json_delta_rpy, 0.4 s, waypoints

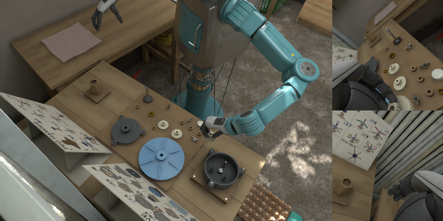R 475 -159 311, 0 0 -100, 100 0 0, 96, tips 15 -12 123, 21 106 124, 4 106 125. L 315 488 146, 2 -4 -100, -53 85 -4, 10, tips 16 -34 124, 22 -60 125, 4 -57 125. Camera 709 821 973, -28 -51 -81, -88 48 1

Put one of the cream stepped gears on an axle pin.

{"right": {"position": {"x": 0.1, "y": 0.0, "z": -0.3}, "rotation": {"roll": 0.0, "pitch": 0.0, "yaw": -0.1}}, "left": {"position": {"x": -6.1, "y": 92.6, "z": -3.3}, "rotation": {"roll": 0.3, "pitch": 0.2, "yaw": 13.2}, "grip": 0.00, "thumb": {"thumb_x": 0.9, "thumb_y": -14.7, "thumb_z": -4.8}, "index": {"index_x": -0.8, "index_y": 8.5, "index_z": -2.8}, "middle": {"middle_x": 0.5, "middle_y": 5.6, "middle_z": -2.6}}}
